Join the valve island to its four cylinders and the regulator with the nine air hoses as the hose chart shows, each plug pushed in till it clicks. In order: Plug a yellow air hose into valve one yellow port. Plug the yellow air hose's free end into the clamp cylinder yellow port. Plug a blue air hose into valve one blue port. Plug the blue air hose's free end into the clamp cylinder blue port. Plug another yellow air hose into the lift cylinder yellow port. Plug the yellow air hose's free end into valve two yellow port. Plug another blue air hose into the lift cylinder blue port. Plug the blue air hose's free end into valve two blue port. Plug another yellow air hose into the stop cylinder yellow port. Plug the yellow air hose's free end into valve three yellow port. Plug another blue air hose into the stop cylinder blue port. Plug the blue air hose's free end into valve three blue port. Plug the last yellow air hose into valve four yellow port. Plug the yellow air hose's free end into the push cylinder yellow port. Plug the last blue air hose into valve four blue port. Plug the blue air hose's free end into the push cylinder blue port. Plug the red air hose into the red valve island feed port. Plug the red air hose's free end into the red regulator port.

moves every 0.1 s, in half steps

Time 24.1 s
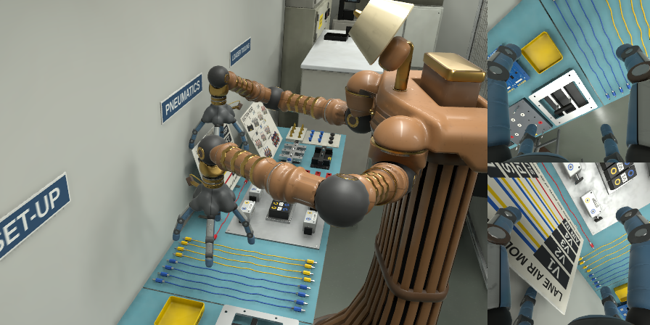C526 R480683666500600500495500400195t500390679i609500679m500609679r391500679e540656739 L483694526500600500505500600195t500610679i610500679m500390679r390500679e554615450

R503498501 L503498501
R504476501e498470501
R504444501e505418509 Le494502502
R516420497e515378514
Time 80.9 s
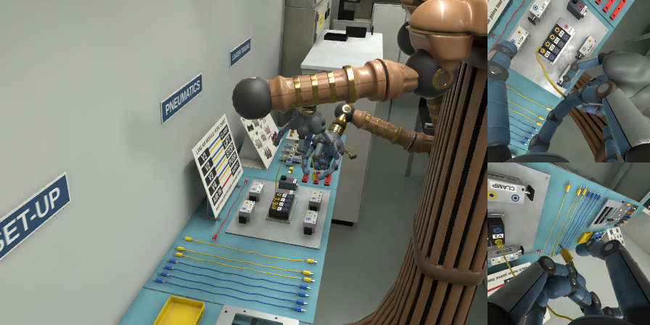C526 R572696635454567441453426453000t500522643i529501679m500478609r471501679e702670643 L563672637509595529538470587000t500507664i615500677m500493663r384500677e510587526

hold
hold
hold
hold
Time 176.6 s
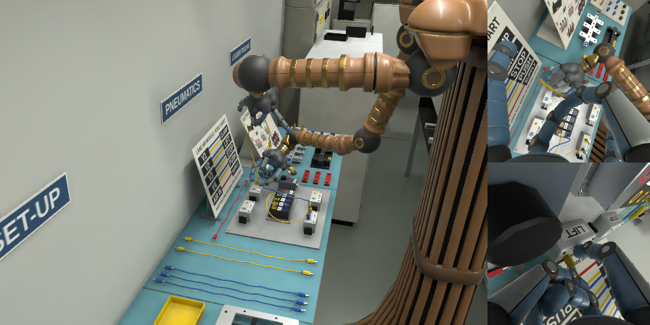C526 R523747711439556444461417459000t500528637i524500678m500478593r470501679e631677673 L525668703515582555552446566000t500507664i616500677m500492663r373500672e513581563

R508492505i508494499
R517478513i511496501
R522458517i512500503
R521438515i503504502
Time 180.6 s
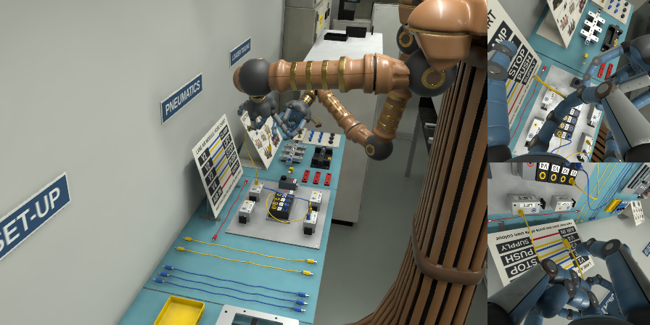C526 R546687707442561446455421458000t500528637i530500679m500477592r470500679e641680663 L525672702515582555552446566000t500507664i616500677m500492663r373500672e514584563

hold
hold
hold
hold
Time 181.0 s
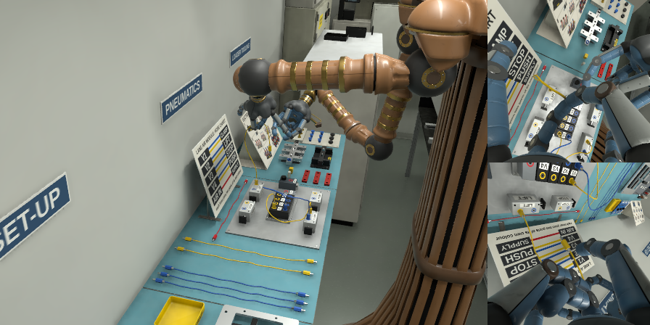C526 R546687707442561446455421458000t500528637i530500679m500477593r470500679e641680663 L525672703515582555552446566000t500507664i616500677m500492663r373500672e514584563

hold
hold
hold
hold
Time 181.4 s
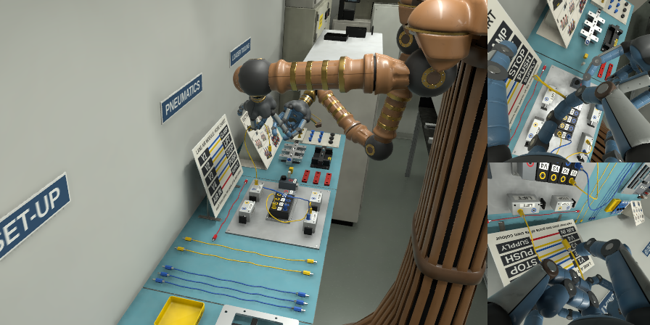C526 R546687707442561446455421458000t500528637i530500679m500477592r470500679e641680663 L525672702515582555552446566000t500507664i616500677m500492663r373500672e514584563

hold
hold
hold
hold
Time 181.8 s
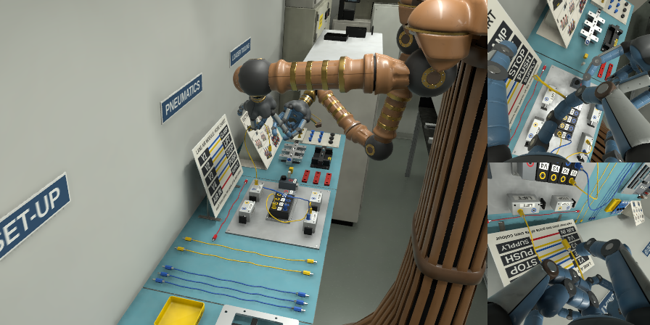C526 R546687707442561446455421458000t500528637i530500679m500477593r470500679e641680663 L525672703515582555552446566000t500507664i616500677m500492663r373500672e514584563

R491508489501500494500
R478518483503500489500
R470524478502500485500
R469524477502500485500
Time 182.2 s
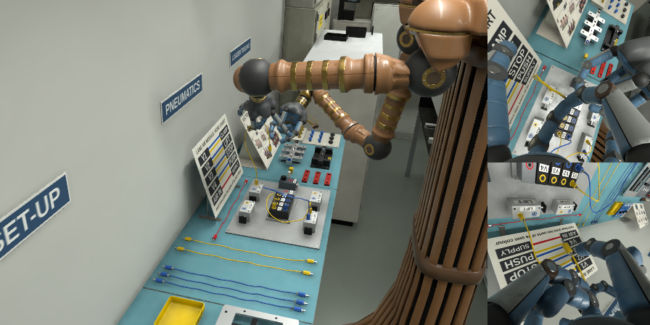C526 R542691705447566446450425457000t500528637i530500679m500477593r470500679e639680664 L525672702515582555552446566000t500507664i616500677m500492663r373500672e514584563

R472520477502500487500
R476516477
R479512478501502497500
R484508477
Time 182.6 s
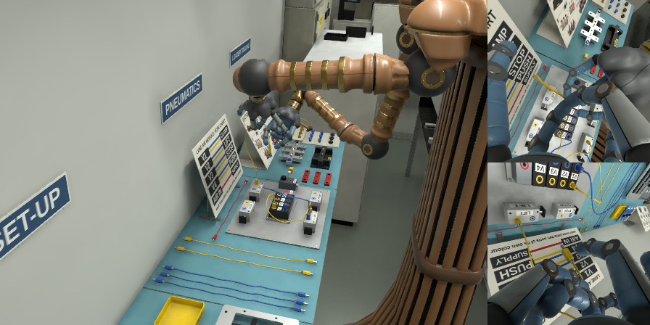C526 R536695700451569447445428457000t500528637i530500679m500477593r470500679e637680664 L525672703515582555552446566000t500507664i616500677m500492663r373500672e514584563

R491502485
hold
L502498496
hold
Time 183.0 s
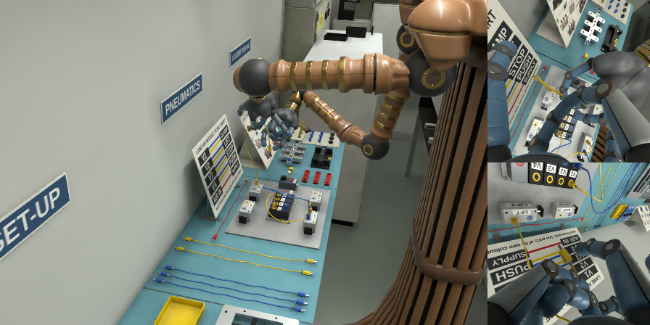C526 R534696699451569447445428457000t500528637i530500679m500477593r470500679e637680664 L525672702515582555552446566000t500507664i616500677m500492663r373500672e514584563

hold
hold
hold
hold
